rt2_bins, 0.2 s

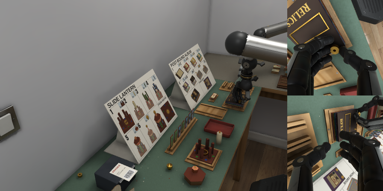R 440 -178 101, 1 71 -71, 1 71 71, 17, tips 0 -18 145, 23 17 146, 0 17 147, -23 17 147. L 410 9 56, 7 -7 -100, -81 58 -10, 15, tips 0 16 145, 23 -12 146, 0 -17 146, -23 -12 146. Base. Camera 213 1349 785, 47 -75 -47, -86 -51 -5

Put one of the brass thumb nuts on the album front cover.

0 128 128 128 128 128 128 219 128 128 128 128 128 128 128 128 128 128 128 128 128 128 128 131 131 39 254 128 128 128 128 128 128 128 128 128 128 128 128 128 128 128
